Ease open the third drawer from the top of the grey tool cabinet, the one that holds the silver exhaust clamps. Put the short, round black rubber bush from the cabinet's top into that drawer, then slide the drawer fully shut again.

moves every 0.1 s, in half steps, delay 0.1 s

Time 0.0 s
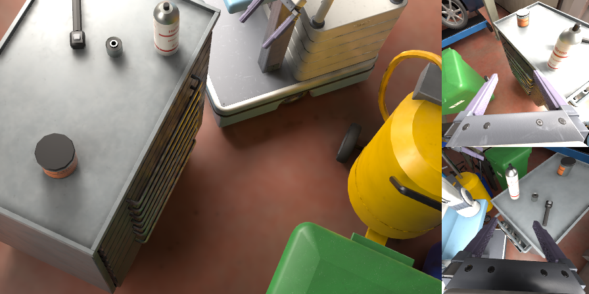C570 R452866548537567436408517465080e498820615 L545883463440562450440505579080e537820546

hold
L499506498501500502500
L499516494504500502495
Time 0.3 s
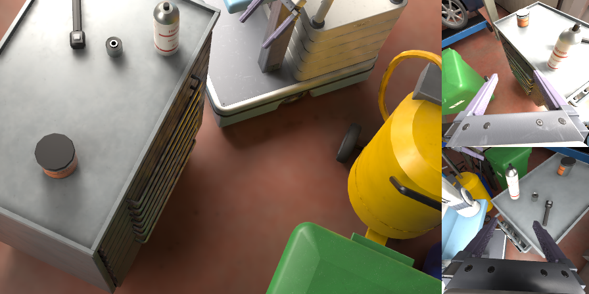C570 R452866548537567436408517465080e498820615 L545883463440562450440505580080e537820546

L495538487509498507500
L492562479516498511494
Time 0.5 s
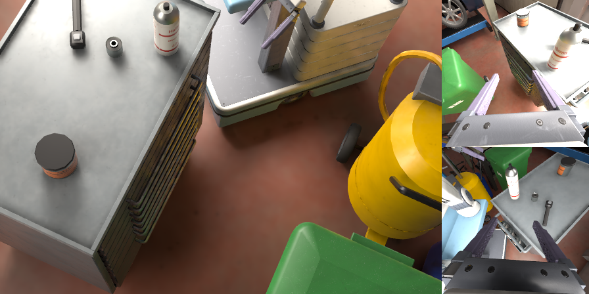C570 R452866548537567436408517465080e498820615 L545884462439563451439504580075e537819546

L487588471522496517500
L485608463527496521494
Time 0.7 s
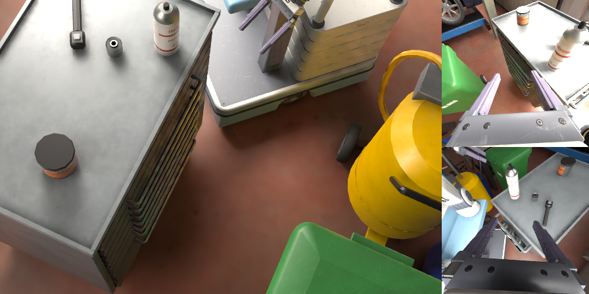C570 R452866548537567436408517465080e498820615 L544890460437563453439498579069e541819543

L481620460531494524500
L480626458532492523493
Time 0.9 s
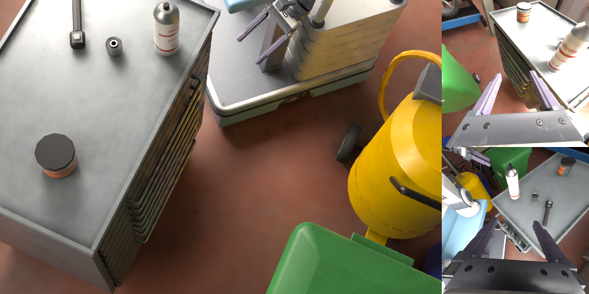C570 R452866548537567436408517465080e498820615 L543899457434562458438487578063e547818535

L480626458532492523500
L480626458531490521494
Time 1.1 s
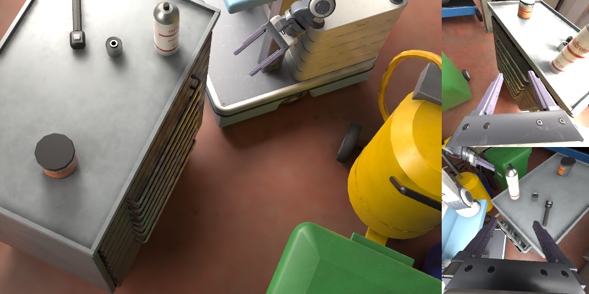C570 R452866548537567436408517465080e498820615 L541910453430561462438475575056e555819524

L480626458531490521500
L478626460531490521494
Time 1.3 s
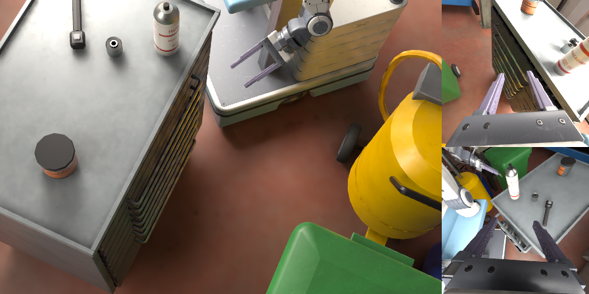C570 R452866548537567436408517465080e498820615 L539921450427560466438465570050e561822512

L475626462531490521500
L472626461530488519494
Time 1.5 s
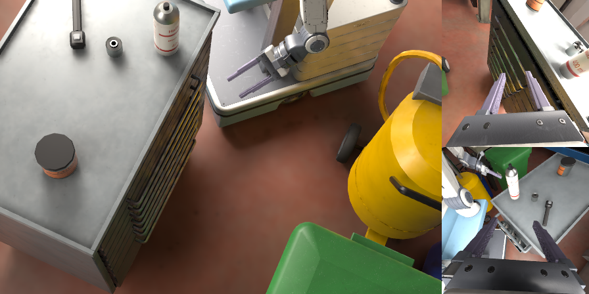C570 R452866548537567436408517465080e498820615 L537931446424558470439454565044e567828500

L467624461530488519500
L464622459530486519494
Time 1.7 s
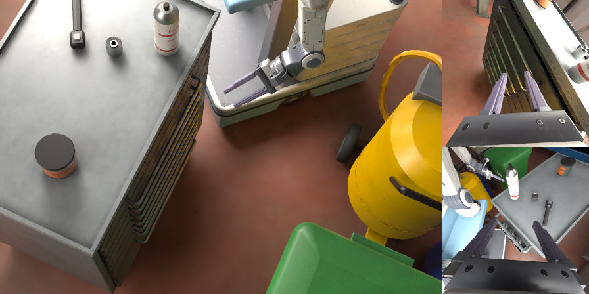C570 R452866548537567436408517465080e498820615 L535942443422556473440445558038e571836488

L456620458529484522500
L452618459529482522496
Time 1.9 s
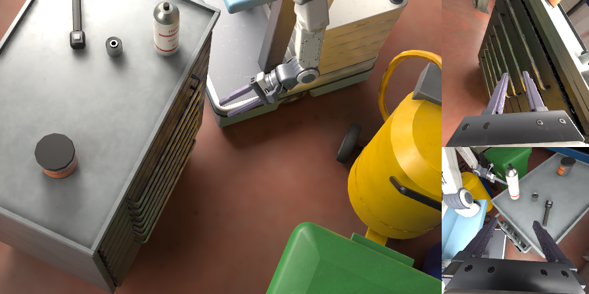C570 R452866548537567436408517465080e498820615 L532952439419554475442436551032e573846478

L446616460529482522500
L439612460528482520500
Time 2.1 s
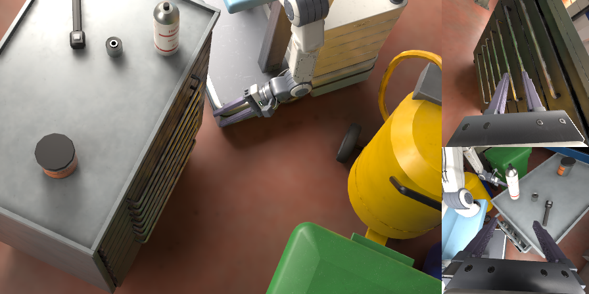C570 R452866548537567436408517465080e498820615 L527963436417550475444428542028e574857470

L434602465527484519500
L433588470521486515500
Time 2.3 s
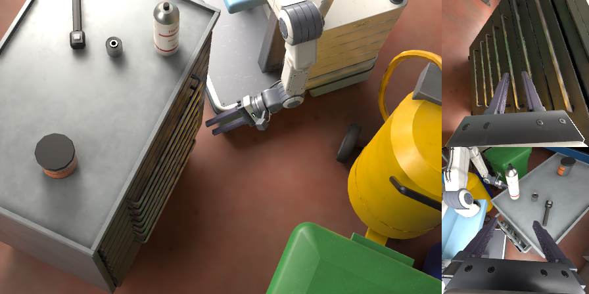C570 R452866548537567436408517465080e498820615 L522972432415547475447422533028e572867463

L442566477515490510500
L456542485508492505500
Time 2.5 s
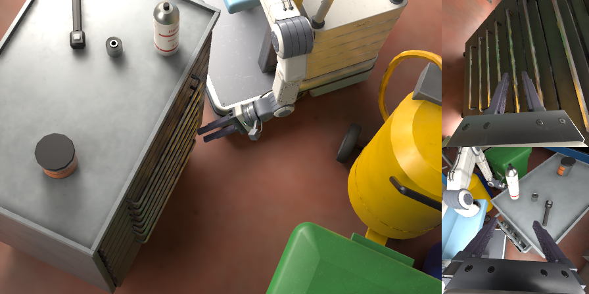C570 R452866548537567436408517465080e498820615 L516980430414545475450417525028e569877458

L473522490
hold
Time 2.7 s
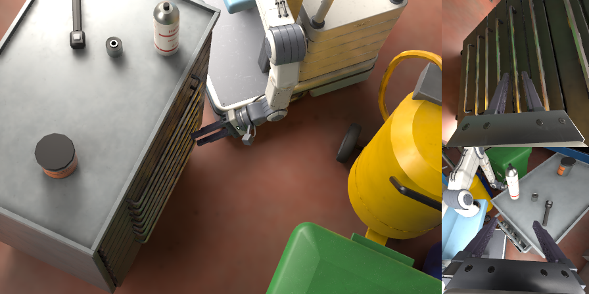C570 R452866548537567436408517465080e498820615 L512983429414544474450416522028e565882456

L495502499500500500500
hold
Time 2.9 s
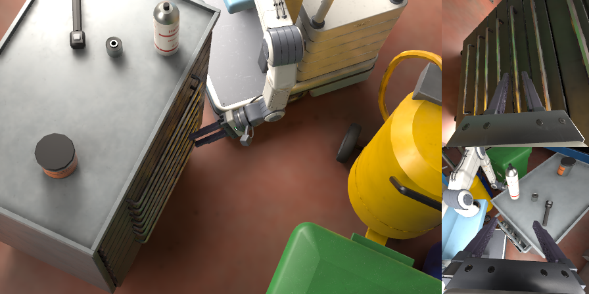C570 R452866548537567436408517465080e498820615 L512984428414544474450416522028e564883455

hold
hold
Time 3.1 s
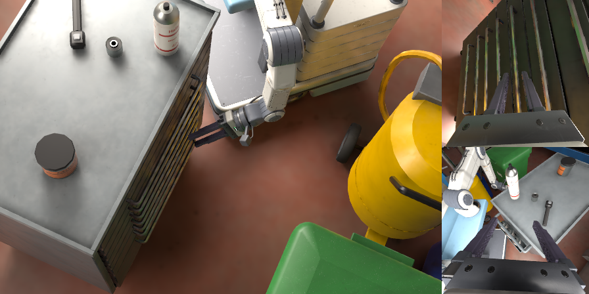C570 R452866548537567436408517465080e498820615 L511984428414544474450416522028e564883455

L496502498
L488506496
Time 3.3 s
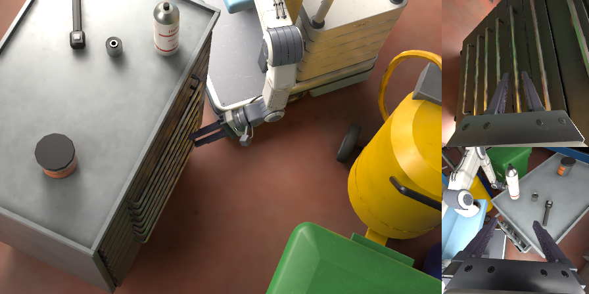C570 R452866548537567436408517465080e498820615 L511984428414544474450416522028e564883455

L474512492
L463518489
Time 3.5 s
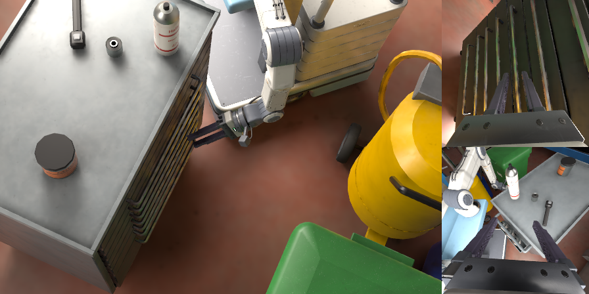C570 R452866548537567436408517465080e498820615 L510984428414544474450416522028e563883455

L452522487
L449524484
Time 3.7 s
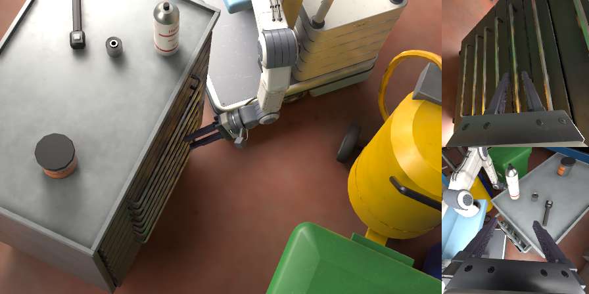C570 R452866548537567436408517465080e498820615 L507986427414544474450416522028e561885454

L452524487
L460518487
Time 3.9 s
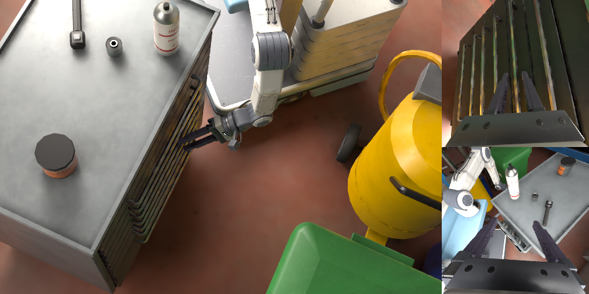C570 R452866548537567436408517465080e498820615 L502988426414544474450416522028e557887453

L472514491
L480510493
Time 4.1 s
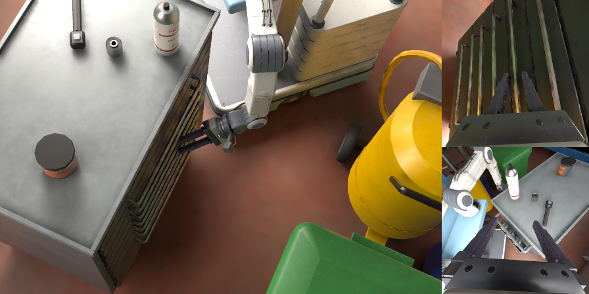C570 R452866548537567436408517465080e498820615 L499990425414544474450416522028e554889453

L486506497
L492504498
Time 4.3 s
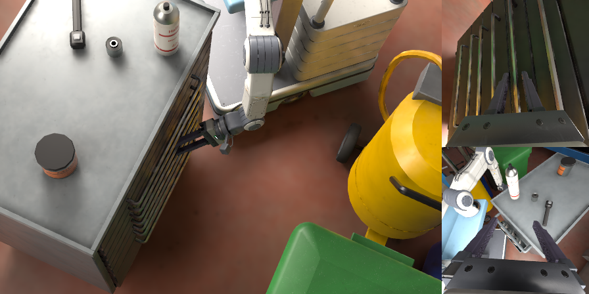C570 R452866548537567436408517465080e498820615 L498991424414544474450416522028e552890453

L495502499
hold
